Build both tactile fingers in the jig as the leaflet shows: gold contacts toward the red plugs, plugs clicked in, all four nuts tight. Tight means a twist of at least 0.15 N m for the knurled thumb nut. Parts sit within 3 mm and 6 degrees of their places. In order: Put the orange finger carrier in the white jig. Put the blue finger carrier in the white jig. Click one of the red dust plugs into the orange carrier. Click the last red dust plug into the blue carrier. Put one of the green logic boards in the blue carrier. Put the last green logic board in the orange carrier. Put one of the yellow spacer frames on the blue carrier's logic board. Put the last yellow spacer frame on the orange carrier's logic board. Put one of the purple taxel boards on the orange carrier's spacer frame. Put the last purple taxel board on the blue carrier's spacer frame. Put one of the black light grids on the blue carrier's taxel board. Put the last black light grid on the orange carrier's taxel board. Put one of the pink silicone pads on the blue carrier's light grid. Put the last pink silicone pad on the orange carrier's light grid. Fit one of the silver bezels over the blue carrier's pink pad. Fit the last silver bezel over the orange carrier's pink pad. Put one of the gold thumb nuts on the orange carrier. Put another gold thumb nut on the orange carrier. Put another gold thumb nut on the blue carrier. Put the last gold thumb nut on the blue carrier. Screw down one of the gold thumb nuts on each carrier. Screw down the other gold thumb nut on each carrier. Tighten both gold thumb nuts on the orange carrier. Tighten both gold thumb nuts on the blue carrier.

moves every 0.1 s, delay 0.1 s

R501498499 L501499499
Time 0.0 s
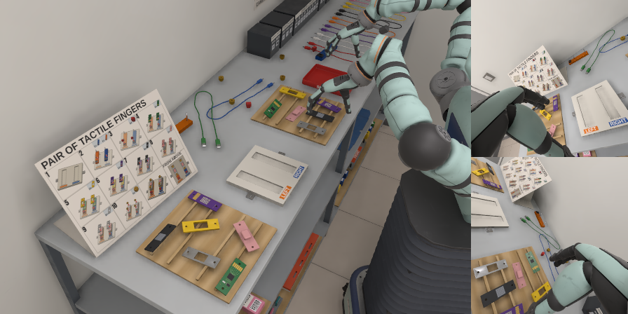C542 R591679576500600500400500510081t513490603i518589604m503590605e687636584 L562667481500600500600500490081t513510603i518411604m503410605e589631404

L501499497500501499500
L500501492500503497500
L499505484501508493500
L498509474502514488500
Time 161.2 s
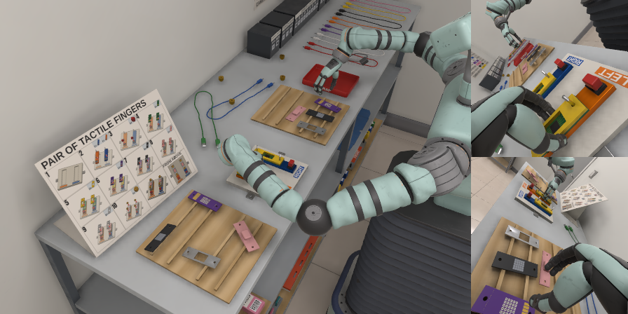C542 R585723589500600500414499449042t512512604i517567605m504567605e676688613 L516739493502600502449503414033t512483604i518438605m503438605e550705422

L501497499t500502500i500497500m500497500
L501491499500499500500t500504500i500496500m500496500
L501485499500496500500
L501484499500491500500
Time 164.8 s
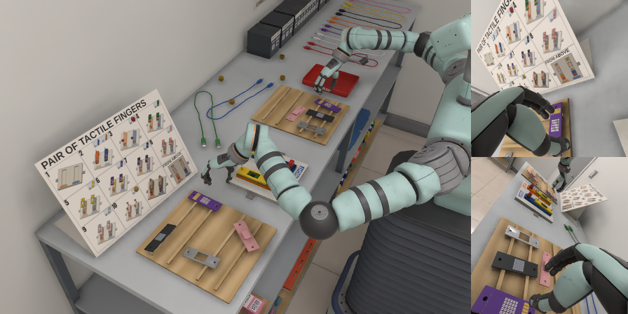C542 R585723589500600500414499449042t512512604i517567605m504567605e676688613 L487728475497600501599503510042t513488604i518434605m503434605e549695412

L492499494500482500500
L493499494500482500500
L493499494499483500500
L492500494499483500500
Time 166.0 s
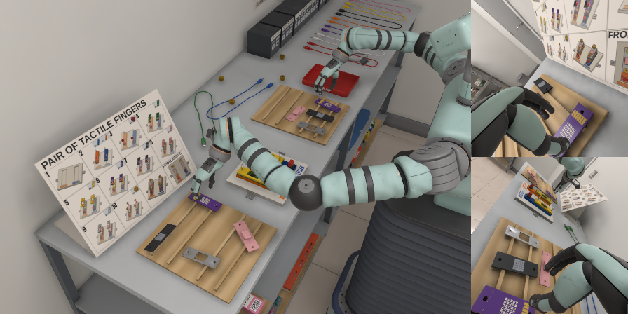C542 R585723589500600500414500449042t512512604i517567605m504567605e676688613 L477733469499600498561502579042t513488604i518434605m503434605e546695435

L501503499500491500500
L502501499500495501500
hold
hold
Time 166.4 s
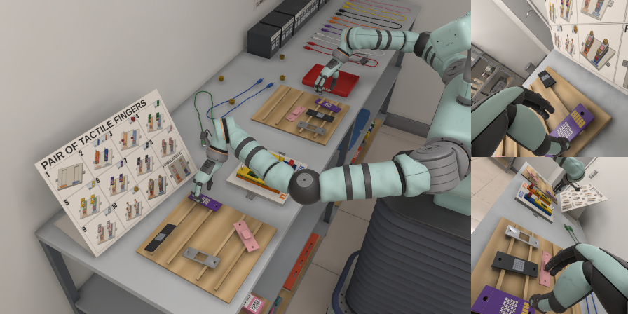C542 R585723589500600500414499449042t512512604i517567605m504567605e676688613 L477735469498600498553502585042t513488604i518434605m503434605e546695438

hold
L502505499t500499500
L502511499
L503512499
L503510499500499500500
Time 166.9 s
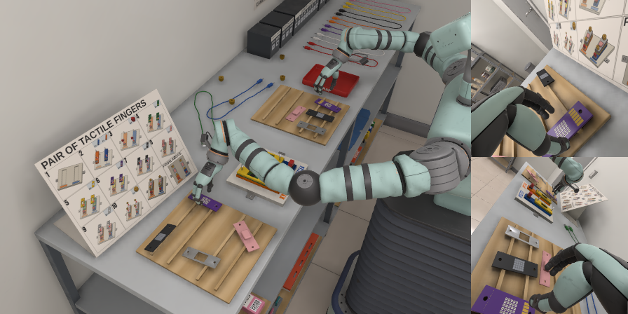C542 R585723589500600499414499449042t512512604i517567605m504567605e676688613 L478738469498600498553502585041t513488604i518434605m503434605e546697438

L503508499
L502505499
hold
hold
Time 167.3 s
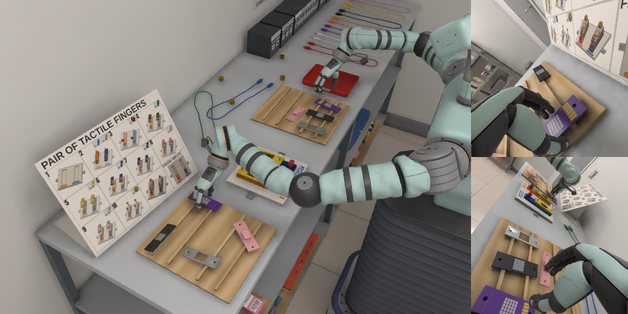C542 R585723589500600499414499449042t512512604i517567605m504567605e676688613 L478742469498600498553503585041t513487604i518434605m503434605e547698438

hold
L502499499t500494500i500506500m500506500
L502499499500501499500t500489500i500511500m500511500
Lt500497500i500504500m500504500
Lt500495499i500502499
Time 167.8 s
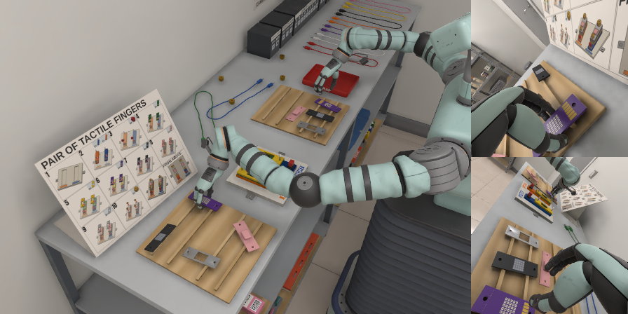C542 R585723589500600500414499449042t512512604i517567605m504567605e676688613 L478742469499600498553502584031t513483605i518440606m503440606e547698438

Lt501489498i500504499m500501499
Lt501484496i500508498m500504498
Lt501486497
Lt501486497i499511498m500506498
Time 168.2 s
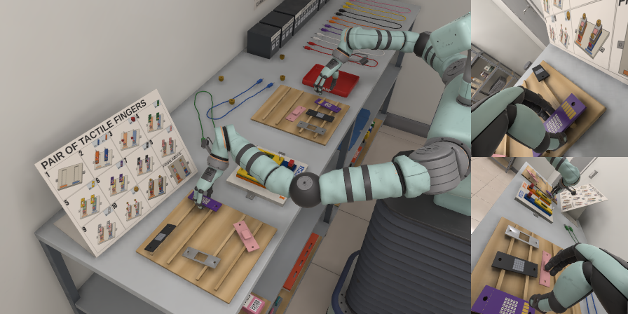C542 R585723589500600499414499449042t512512604i517567605m504567605e676688613 L478742469499600498553502585030t513481604i518439605m503438605e547698438

L502497499
L502495499
L501491498i500510498
L501486499
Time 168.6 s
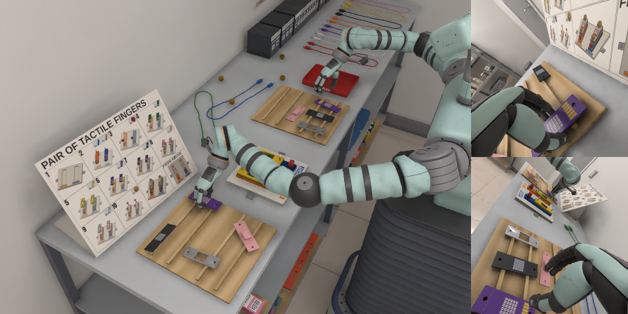C542 R585723589500600499414499449042t512512604i517567605m504567605e676688613 L478740469499600498553502585029t513481604i517440605m503439605e547698438

L502481499
L502479499
L501486499
L501494499
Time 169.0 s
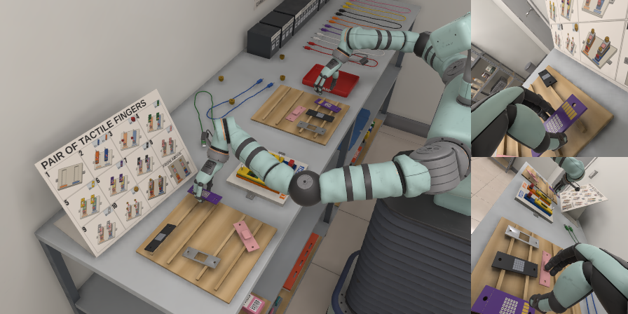C542 R585723589500600500414499449042t512512604i517567605m504567605e676688613 L478734469499600498553502584029t513481604i518440605m503439605e546695438

hold
hold
L503498498500503500500
L505497498500507500500
L506496497501512500500
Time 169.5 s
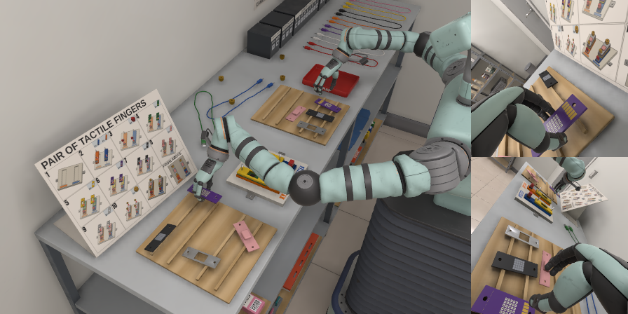C542 R585723589500600499414499449042t512512604i517567605m504567605e676688613 L478734468499600498556502583029t513481604i518440605m503439605e546696435

L508496495500516500500
L509496495500517500500e502500475
L508496495500517500500e503498476
L508496495500518500500
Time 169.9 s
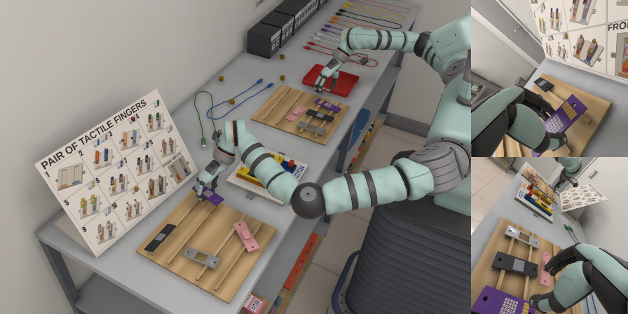C542 R585723589500600499414499449042t512512604i517567605m504567605e676688613 L481733467498600498574503567029t513481604i518440605m503439605e547696424

L508495495500518499500
L508496495501517499500
L508496496501517500500
L508496496500518500500
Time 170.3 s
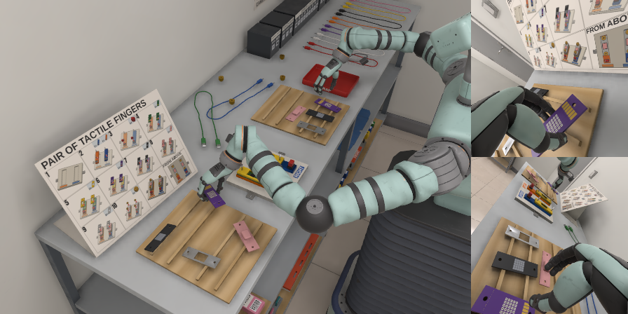C542 R585723589500600499414499449042t512512604i517567605m504567605e676688613 L484731465498600499589502545029t513481604i518440605m503439605e550696413

L508496495500518500500t500485496m501505499
L508496495501517500500
L508496496501517499500
L508496496500518499500
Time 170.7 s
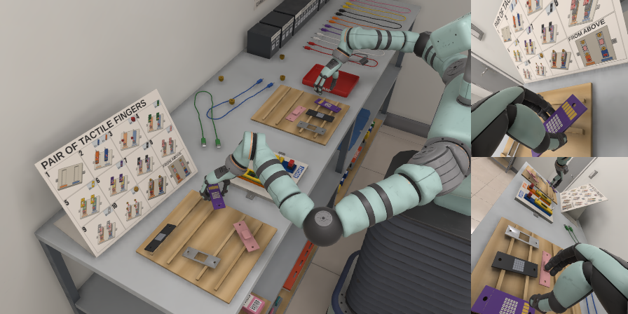C542 R585723589500600499414499449042t512512604i517567605m504567605e676688613 L488730463498600499598503519029t512481604i518440605m504439605e553694404

L508495495500518500500
L508495495500517500500
L508496495500517500500
L508496495501518500500
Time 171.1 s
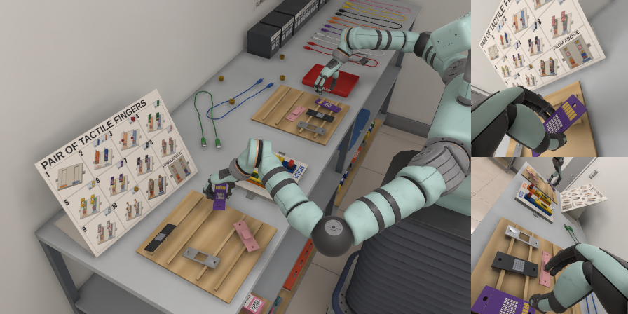C542 R585723589500600499414499449042t512512604i517567605m504567605e676688613 L491729461498600499600502492029t512481604i518440605m504439605e557692396

L508496496501518500500
L507496496500517500500
L508496495500517499500
L508495495500518500500
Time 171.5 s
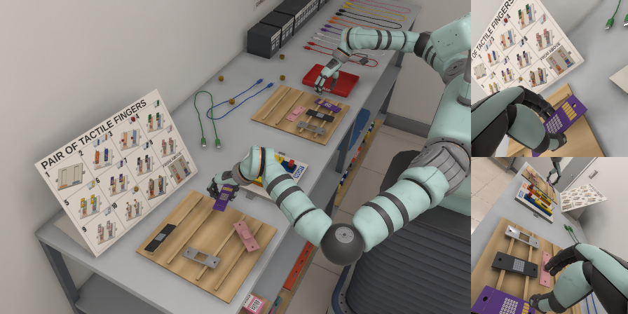C542 R585723589500600500414499449042t512512604i517567605m504567605e676688613 L494728460497600500594503465029t512481604i518440605m504439605e560690390

L508496496500518500500
L508496496500518500500t502486497
L508496495501518500500
L508496495500517499500
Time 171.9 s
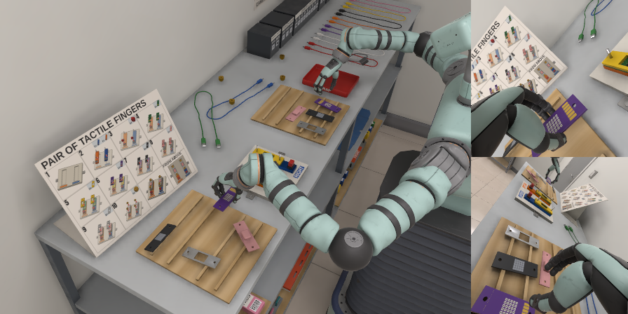C542 R585723589500600500414499449042t512512604i517567605m504567605e676688613 L497727458497600501580503441029t512481604i518440605m504439605e563688385

L508496496500517500500
L508496496500518500500
L508496495500518500500
L508495495500518500500
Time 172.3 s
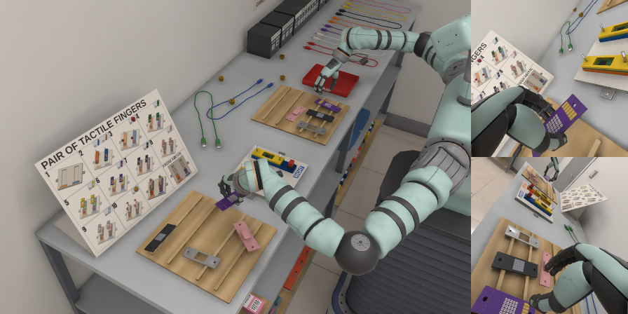C542 R585723589500600500414499449042t512512604i517567605m504567605e676688613 L500726456498600502562502421029t513481604i518440605m504439605e565687383

L508496496500518500500
L508496496500518500500
L508496496500518499500
L508496496500517499500
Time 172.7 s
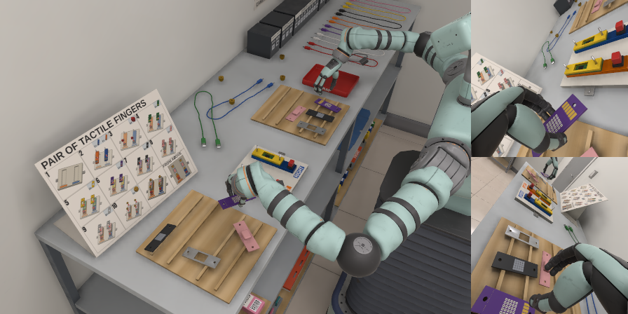C542 R585723589500600500414499449042t512512604i517567605m504567605e676688613 L503724454498600502538503407029t513481604i518440605m504439605e565689383

L508496496500517500500
L508496496500517500500
L508496496499517500500
L506496497499513500500
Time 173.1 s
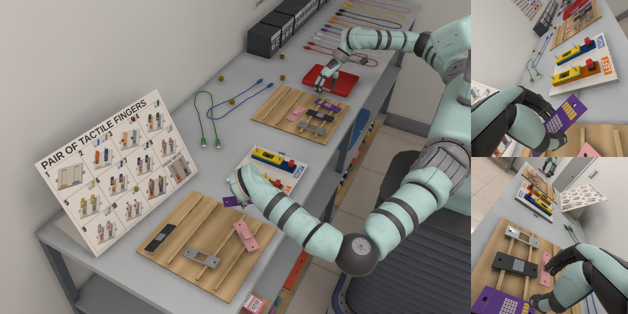C542 R585723589500600500414500449042t512512604i517567605m504567605e676688613 L506723453499600503512503401029t513481604i518440605m504439605e564690385

L504497498500509500500
L503498499
L502498499500501500500
hold
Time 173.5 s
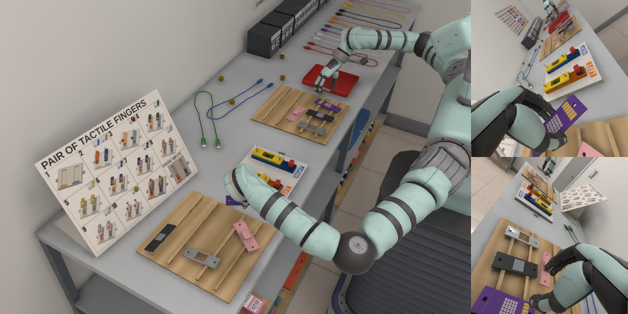C542 R585723589500600500414500449042t512512604i517567605m504567605e676688613 L507723452500600503501503400029t513481604i518440605m504439605e564690385

Lt502485497
B500501500
B500505500
B501514500
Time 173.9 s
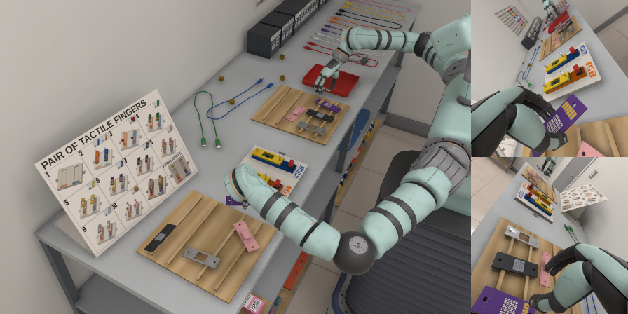C542 R585723589500600499414499449042t512512604i517567605m504567605e675688612 L507722451499600502501502400029t513481605i518440605m504439605e563690385

B503524500
B504534500
B505543500
B505550500
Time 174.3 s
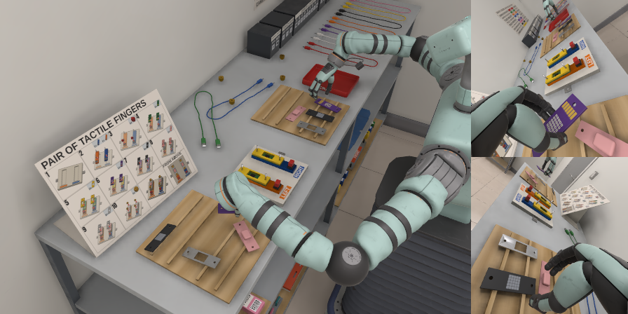C542 R576723577500600499414499449042t512512604i517567605m504567605e667688600 L499723440499600502501502400029t513481605i518440605m504439605e555690373

B506556501
B507561501
L501499499 B507565500
B507566500
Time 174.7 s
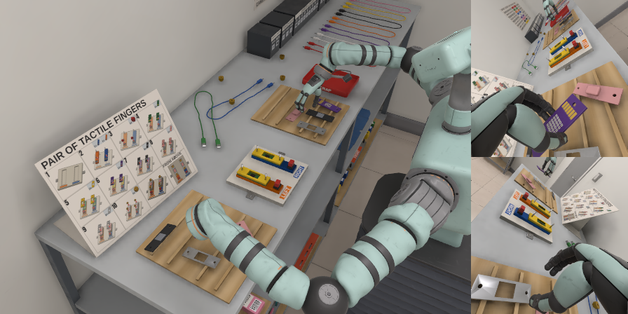C542 R561723556500600499414499449042t512512604i517567605m504567605e651688579 L483723418499600502501502400029t513481605i518440605m504439605e539690352

B507567501
B507565501
B506562500
B506557500
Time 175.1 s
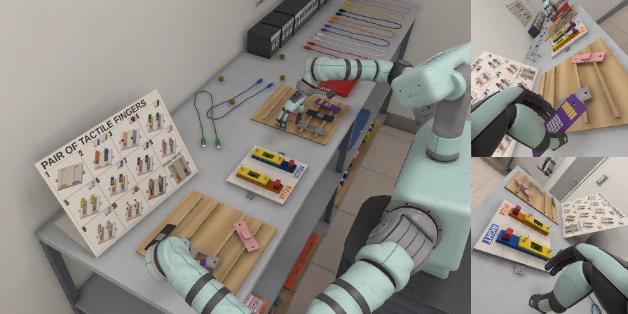C542 R543723531500600500414500449042t512512604i517567605m504567605e635688555 L466723394500600503501503400029t513481605i518440605m504439605e523690328

R503499502500500500500 B506551500
B505544500
B503536500
B502527500
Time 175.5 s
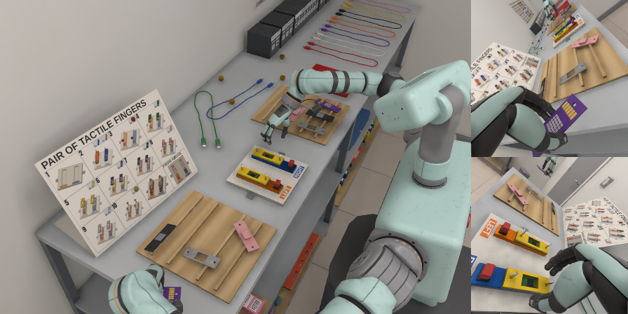C542 R532723515500600500414500449042t512512604i517567605m504567605e623688539 L454723378500600503501503400029t513481605i518440605m504439605e511690312

B502516500
B501506500
hold
hold
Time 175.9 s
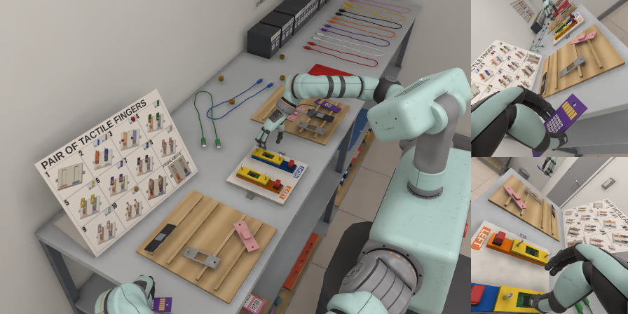C542 R530723512500600500414500449042t512512604i517567605m504567605e621688536 L452723374500600502501502400029t513481605i518440605m504439605e508690308

hold
hold
R503498502500504500500t500501500i500499500 L505500507500501500500
R507499508500508500500 L511499519500503500500
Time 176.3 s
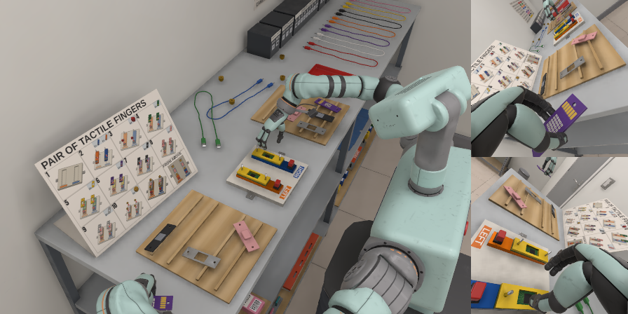C542 R530723513500600500413500451042t512512604i517567605m504567605e621688536 L453723376500600502500502400029t513481605i518440605m504439605e508690309

R511500514500512500500 L518499531500504500500
R514500518500516501500 L523499540500505500500
R516500519500518501500 L525500545500506500500
R515500518500518500500 L525500545500506499500
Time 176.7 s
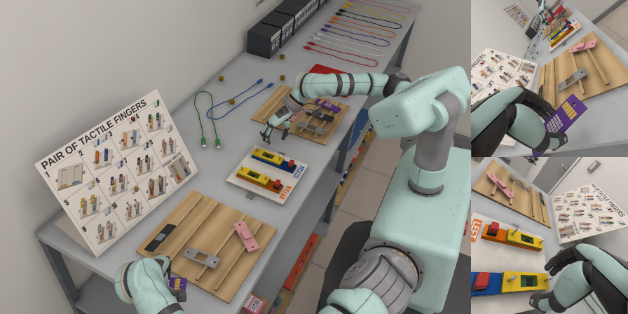C542 R536723520499600500404499472041t513513604i517566605m504567605e630684536 L462724392500600502493502400029t513481605i518440605m504439605e505693314

R514500518500518500500 L524500544501506499500
R515500519500519500500 L524500545501506500500
R515499519500519500500 L525500545501506500500
R515499519500518500500 L525500544500506499500
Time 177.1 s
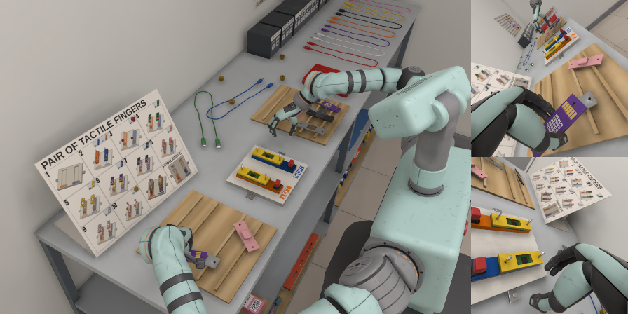C542 R541724528499600500400499501041t513513604i517566605m504567605e638677535 L473724412501600502484502401029t513481605i518440605m504439605e499697326

R515500518500518500500 L525501545500506499500
R515500519500518500500 L524501545501506500500
R515499519501519500500 L524500545501506500500
R515499518501519500500 L525500544501506500500
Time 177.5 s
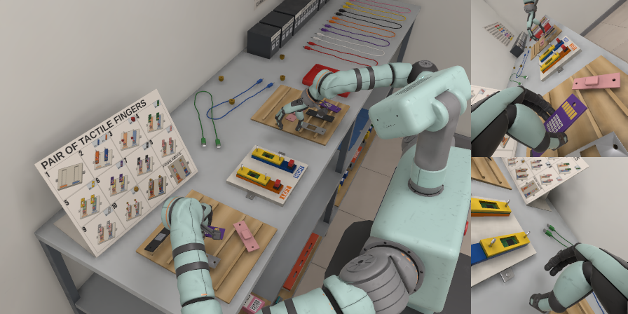C542 R548724537499600500404499529041t513513604i517566605m504567605e644671533 L483725433502600501475502403029t513481605i518440605m504439605e494700342

R515500518500518500500 L525500544500506500500e496509543
R515500518500518500500 L524501544500506499500
R515500518501518500500 L524501545501506499500
R514499518501518500500 L524500544501506500500
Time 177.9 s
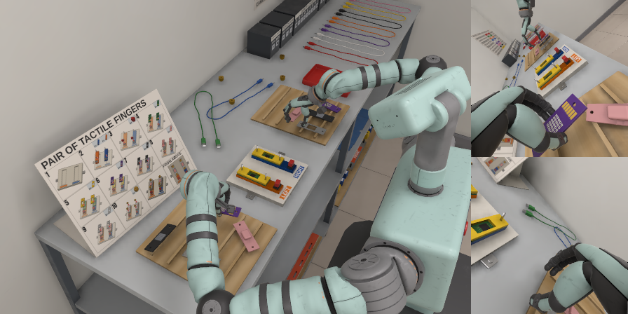C542 R554725545499600501416499554041t513513604i517566605m504567605e648666532 L494726453503600501466502406029t513481605i518440605m504439605e493702362

R514499518500519500500 L524500544501506500500
R515499518500519500500 L524500544501506500500
R515499517501518500500 L524500544501505500500
R515499517501518500500 L524500544501505500500
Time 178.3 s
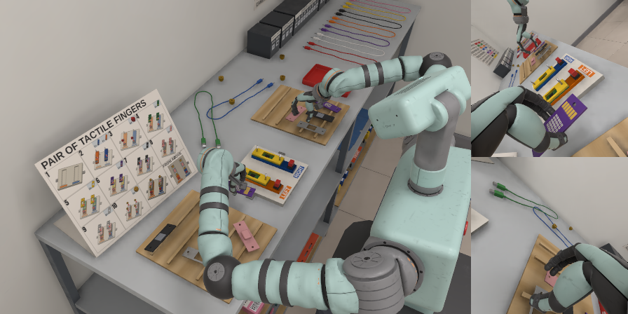C542 R560725554499600501435499576041t513513604i517566605m504567605e649663531 L505727473504600500457502410029t513481605i518440605m504439605e497701382

R514499518501519500500 L524500543501506500500
R514499518500519500500 L522501540501505500500
R514499517500518500500 L517503530501504500500
R515499517501518499500 L511504520501503500500
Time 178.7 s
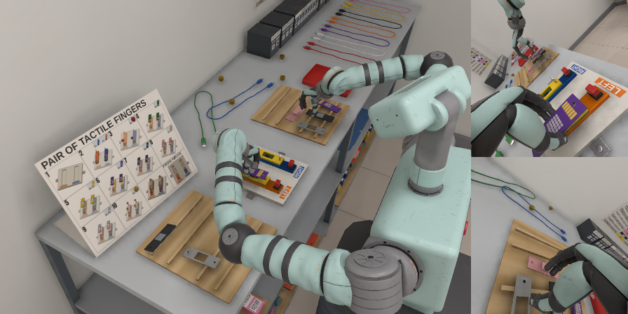C542 R567726562499600501459499591041t513513604i517566605m504567605e649663531 L514729490504600499450501414029t513481605i518440605m504439605e505698400

R514499517501518499500 L505502509
R514499517501518500500
R514499517501519500500
R514499517500519500500
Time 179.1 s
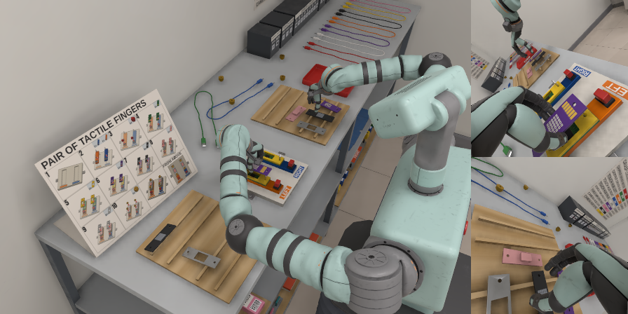C542 R573726571500600502486498599041t513513604i517566605m504567605e649665531 L516730493504600500449502414029t513481605i518440605m504439605e507698403

R514499518500518500500 Lt500485496m499504499
R515499518501518500500
R515499518501518499500
R514499517501519499500
